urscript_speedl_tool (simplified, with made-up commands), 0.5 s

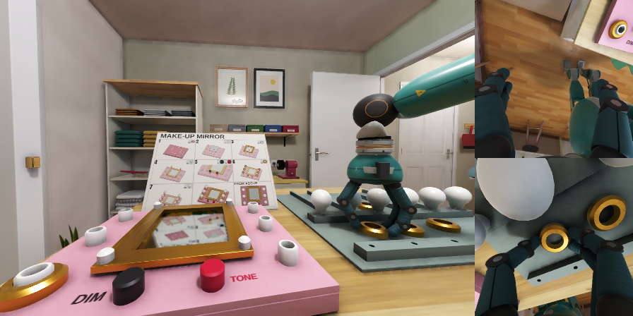R 284 149 330, 0 100 0, 94 0 -33, 41, tips 0 -29 145, 12 29 146, -12 29 146. L -358 -42 14, 0 100 0, 94 0 34, 126, tips 0 75 145, 12 -74 147, -12 -74 147. Base. Head -20 2. Camera 176, 0 3 100, 100 0 0

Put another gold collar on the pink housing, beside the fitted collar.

right: speedl(in_tool([-0.045, -0.086, -0.101, 0.00, 0.00, 0.09]), a=5)
right: rq_move(203)
right: set_thumb([0.000, 0.002, 0.000])
right: set_index([0.000, 0.000, 0.000])
right: set_middle([0.000, 0.000, 0.000])
left: speedl(in_tool([0.000, 0.000, 0.000, 0.00, 0.00, 0.00]), a=5)
left: rq_move(0)
left: set_thumb([0.000, 0.000, 0.000])
left: set_index([0.000, 0.000, 0.000])
left: set_middle([0.000, 0.000, 0.000])
set_base([0.000, 0.000, 0.000])
set_head([0.00, 0.00])
